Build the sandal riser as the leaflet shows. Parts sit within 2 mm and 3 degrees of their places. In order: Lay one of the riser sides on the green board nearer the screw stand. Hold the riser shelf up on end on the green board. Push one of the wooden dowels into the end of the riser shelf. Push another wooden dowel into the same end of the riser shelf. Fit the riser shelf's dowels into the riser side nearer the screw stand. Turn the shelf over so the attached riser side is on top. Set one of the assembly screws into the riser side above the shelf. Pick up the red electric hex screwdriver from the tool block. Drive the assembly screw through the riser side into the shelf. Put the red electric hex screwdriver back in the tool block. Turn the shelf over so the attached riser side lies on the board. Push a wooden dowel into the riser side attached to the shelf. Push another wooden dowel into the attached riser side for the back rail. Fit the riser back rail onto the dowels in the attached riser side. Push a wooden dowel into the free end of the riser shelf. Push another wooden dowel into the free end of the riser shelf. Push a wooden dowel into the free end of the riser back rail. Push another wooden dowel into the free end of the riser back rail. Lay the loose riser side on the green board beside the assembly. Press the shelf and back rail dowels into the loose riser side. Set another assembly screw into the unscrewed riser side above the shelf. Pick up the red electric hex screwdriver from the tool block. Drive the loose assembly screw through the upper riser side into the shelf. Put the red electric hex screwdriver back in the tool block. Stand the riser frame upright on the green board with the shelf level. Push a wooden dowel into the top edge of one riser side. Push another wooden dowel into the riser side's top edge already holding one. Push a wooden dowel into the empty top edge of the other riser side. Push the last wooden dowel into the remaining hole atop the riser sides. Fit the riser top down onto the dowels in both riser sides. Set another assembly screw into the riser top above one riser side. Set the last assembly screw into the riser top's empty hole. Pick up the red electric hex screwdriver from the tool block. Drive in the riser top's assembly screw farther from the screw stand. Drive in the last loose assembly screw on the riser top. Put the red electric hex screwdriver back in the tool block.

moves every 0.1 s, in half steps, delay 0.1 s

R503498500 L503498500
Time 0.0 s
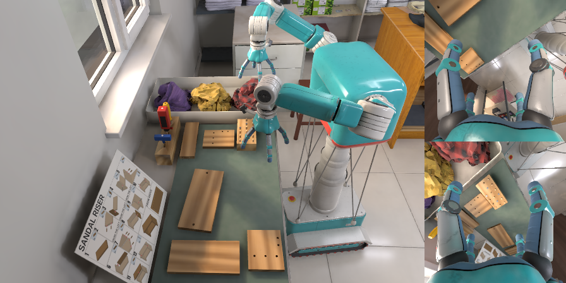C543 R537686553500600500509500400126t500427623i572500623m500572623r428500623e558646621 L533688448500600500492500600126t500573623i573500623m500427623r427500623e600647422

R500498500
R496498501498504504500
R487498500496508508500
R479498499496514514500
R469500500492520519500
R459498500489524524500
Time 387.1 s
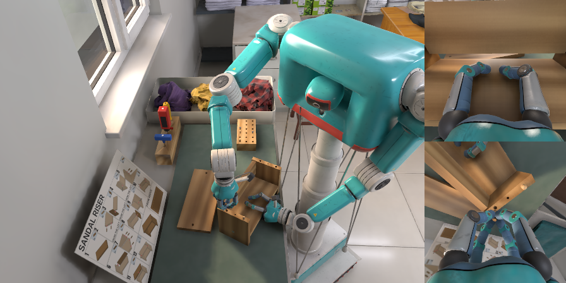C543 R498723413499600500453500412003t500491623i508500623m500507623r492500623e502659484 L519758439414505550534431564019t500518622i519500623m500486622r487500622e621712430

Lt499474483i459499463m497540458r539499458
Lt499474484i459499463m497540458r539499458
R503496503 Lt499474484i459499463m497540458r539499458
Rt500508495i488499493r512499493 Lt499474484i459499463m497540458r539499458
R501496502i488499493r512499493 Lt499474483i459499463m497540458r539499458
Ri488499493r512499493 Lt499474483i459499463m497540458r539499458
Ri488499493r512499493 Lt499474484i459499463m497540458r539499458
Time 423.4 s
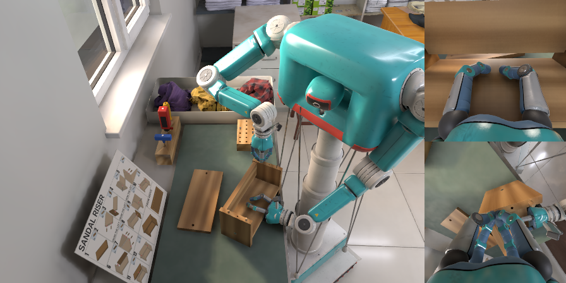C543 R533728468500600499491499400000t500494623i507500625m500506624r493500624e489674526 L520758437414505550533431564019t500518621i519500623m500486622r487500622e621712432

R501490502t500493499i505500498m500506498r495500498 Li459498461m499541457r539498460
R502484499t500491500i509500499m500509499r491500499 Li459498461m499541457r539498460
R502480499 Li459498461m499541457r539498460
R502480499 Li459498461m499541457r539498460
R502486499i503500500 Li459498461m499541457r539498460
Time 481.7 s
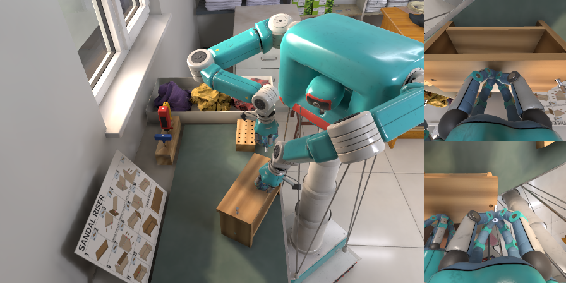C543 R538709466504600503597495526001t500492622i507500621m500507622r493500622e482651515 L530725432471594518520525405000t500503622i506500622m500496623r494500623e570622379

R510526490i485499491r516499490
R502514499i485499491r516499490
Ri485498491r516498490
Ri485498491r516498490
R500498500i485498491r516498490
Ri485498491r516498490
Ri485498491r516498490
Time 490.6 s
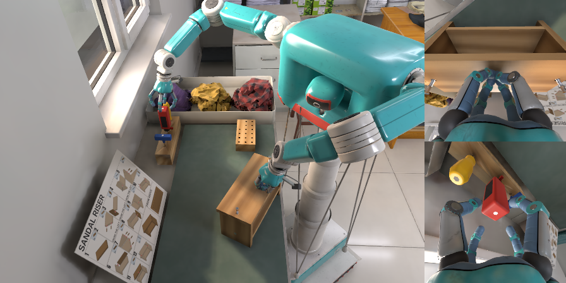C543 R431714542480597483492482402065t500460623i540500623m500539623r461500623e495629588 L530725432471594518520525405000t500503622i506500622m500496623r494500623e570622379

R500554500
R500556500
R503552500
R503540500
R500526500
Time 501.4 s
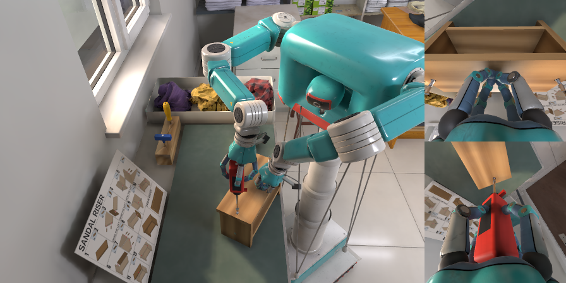C543 R508682407482597484491483402035t500477622i523500621m500526622r474500622e496630484 L530725432470594518520524405000t500503622i506500622m500496623r494500623e570622379

hold
hold
hold
hold
hold
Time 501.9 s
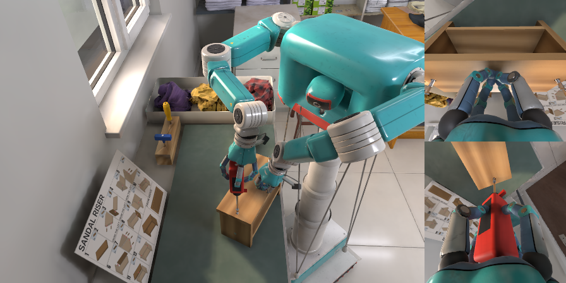C543 R508683407482597485492483402035t500477622i523500621m500526622r474500622e496631484 L530725432470594518520524405000t500503622i506500622m500496623r494500623e570622379

R498516501 L503508500e495500507
Le493496511
L503510500
R500514500
R500514500
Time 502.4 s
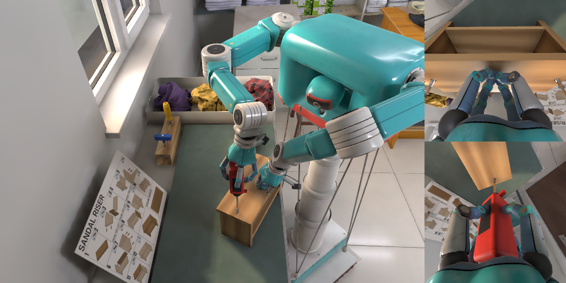C543 R508684407483597485492483402035t500477622i523500621m500526622r474500622e496631484 L530725432470594518520524405000t500503622i506500622m500496623r494500623e569620381

R498514501
R498514501
R498514501
R498514501
R498514501
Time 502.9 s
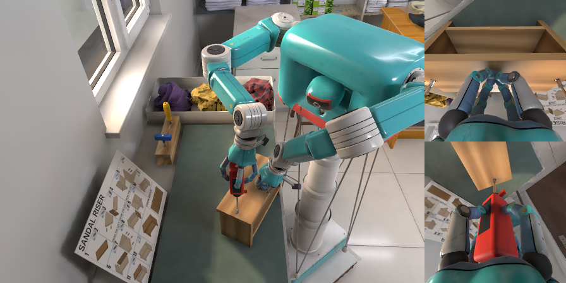C543 R508684407483597485492483402035t500477622i523500621m500526622r474500622e496632484 L530725432470594518520524405000t500503622i506500622m500496623r494500623e569620381

R498514501
hold
R500514500
R500514500
R498514501
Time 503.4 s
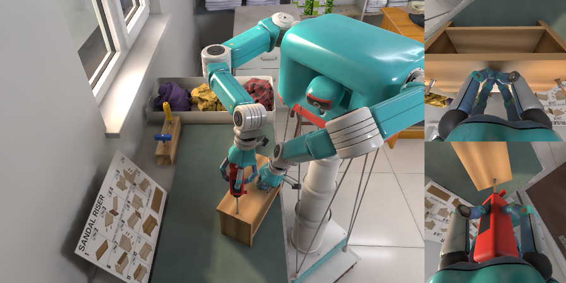C543 R508685407483597484493483402035t500477622i523500621m500526622r474500622e496632484 L530725432470594518520524405000t500503622i506500622m500496623r494500623e569620381

R498514501
R498514501
hold
R498514501
hold
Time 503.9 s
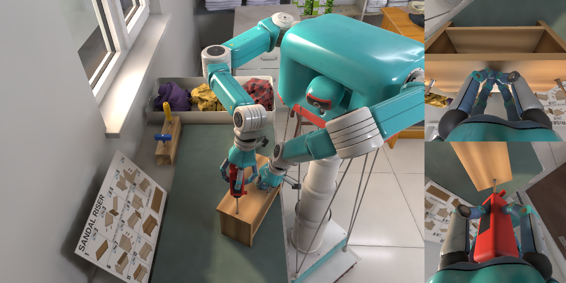C543 R508686407483597484493483402035t500477622i523500621m500526622r474500622e496632485 L530725432470594518520524405000t500503622i506500622m500496623r494500623e569620381

R498514501
hold
R500514500
R500514500
R498514501
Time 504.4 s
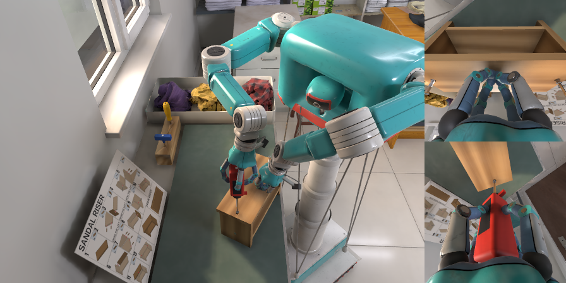C543 R508686407483597484493483402035t500477622i523500621m500526622r474500622e496633485 L530725432470594518520524405000t500503622i506500622m500496623r494500623e569620381

R498514501
R498514501
R498514501
R498514501
R497514500
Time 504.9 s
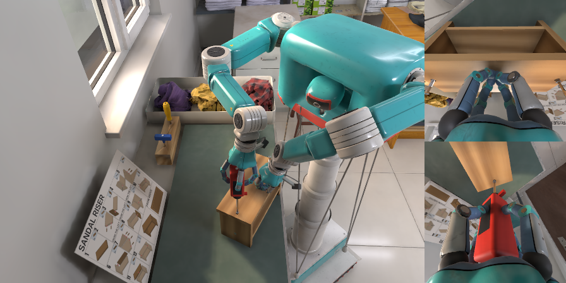C543 R508687407483597484494483402035t500477622i523500621m500526622r474500622e496633485 L530725432470594518520524405000t500503622i506500622m500496623r494500623e569620381

R497516500
hold
R498516501
hold
R498516501
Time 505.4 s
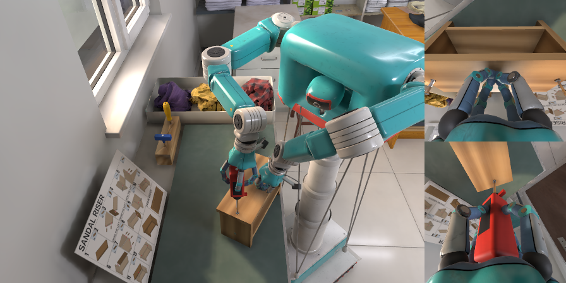C543 R508687407483597484494483402035t500477622i523500621m500526622r474500622e496633484 L530725432470594518520524405000t500503622i506500622m500496623r494500623e569620381

R498516501
R498516501
R498516501
R498516501
R498516501
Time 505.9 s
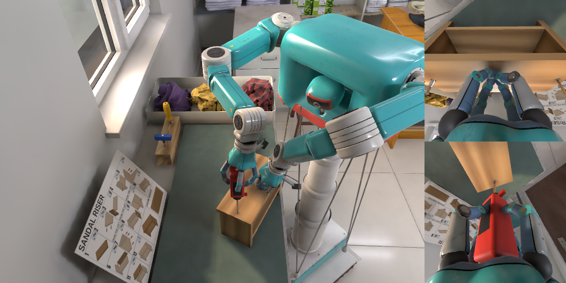C543 R508688407483597484494483402035t500477622i523500621m500526622r474500622e496634485 L530725432470594518520524405000t500503622i506500622m500496623r494500623e569620381

R497518500
hold
R498518501
hold
hold
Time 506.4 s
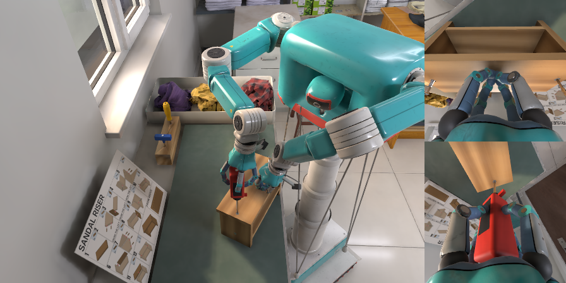C543 R508689407483597484495483402036t500477622i523500621m500526622r474500622e496634485 L530726432470594518520524405000t500503622i506500622m500496623r494500623e569621381

hold
hold
hold
hold
R498512501
R498508501
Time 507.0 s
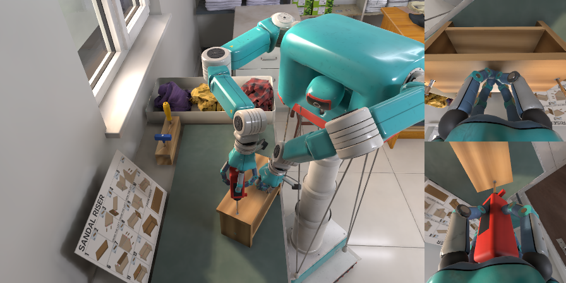C543 R508689407483597484496483401036t500477622i523500621m500526622r474500622e496634485 L530726432470594518520524405000t500503622i506500622m500496623r494500623e569621381

R497504500500510497500
R497500500499508498500
R500498500499506498500
R500496500499502498500
R500494500499498498500
R500492500499496498500
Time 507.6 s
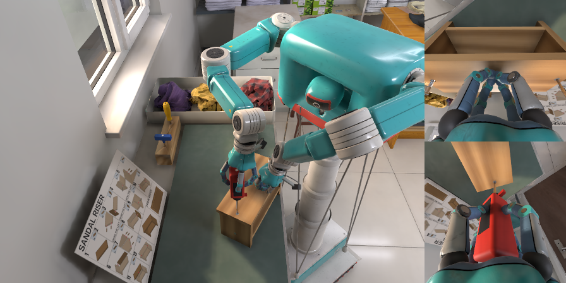C543 R508689407484597484499484401035t500477622i523500622m500526622r474500622e495634485 L530726432470594518520524405000t500503622i506500622m500496623r494500623e569621381

R500490500500496500500
R500490500500494500500
R501490502498496501500
R501490502498498501500
R501494502
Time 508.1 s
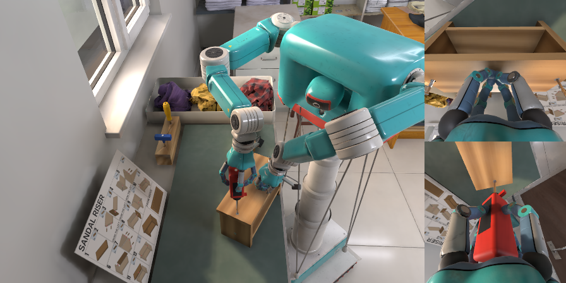C543 R508688407485597483506484402035t500477622i523500622m500526622r474500622e495634486 L530726432471594518520525405000t500503622i506500622m500496623r494500623e569621381

hold
hold
hold
R501490502
R501480502500498500500e498482501
R502462509500490500500
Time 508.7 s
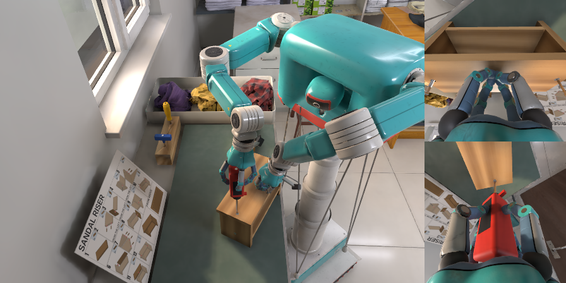C543 R508687407485597483506483402035t500477622i523500622m500526622r474500622e495634486 L530726432471594518520525405000t500503622i506500622m500496623r494500623e569621381

R504450517500480500500
R508440532500464500500
R511438545501450502500
R514440555501442502500
R518444560501438502500
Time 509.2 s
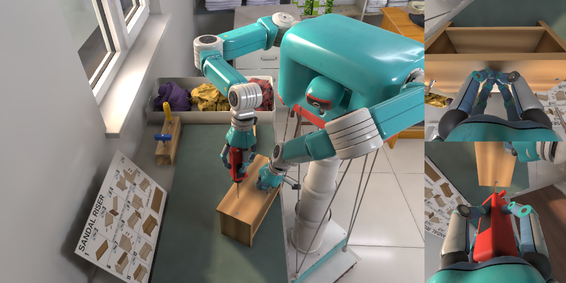C543 R509673415490597479536484408035t500477622i523500622m500526622r474500622e490626492 L530726432470594518520525405000t500503622i506500622m500496623r494500623e569621381

R521450560500436500500
R525454559502436499500
R528462560503436500500
R529468561503436500500
R531474560502436499500
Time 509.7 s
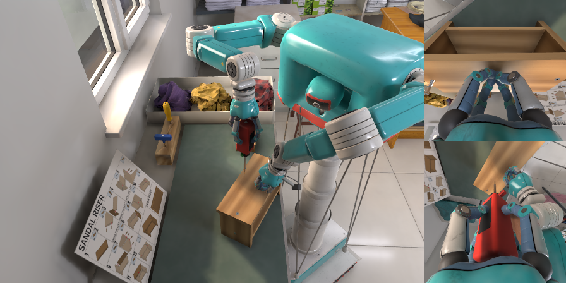C543 R516662431503598478582485444035t500477622i523500622m500526622r474500622e483622506 L530726432470594518520525405000t500503622i506500622m500496623r494500623e569621381

R532480559502438499500e486498537
R534488557502438499500e492498528
R537494555502436499500
R536500553502436499500
R536506551499436498500
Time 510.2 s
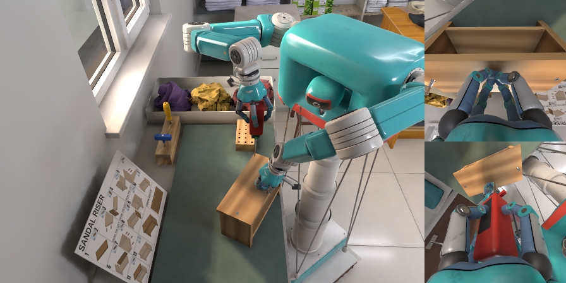C543 R525660447515598485599485499035t500477622i523500622m500526622r474500622e480623514 L530726432470594518520524405000t500503622i506500622m500496623r494500623e569621381

R538514549500436497500
R538518546502438499500
R537526542502438499500
R536532538499438498500
R532536530499448498500
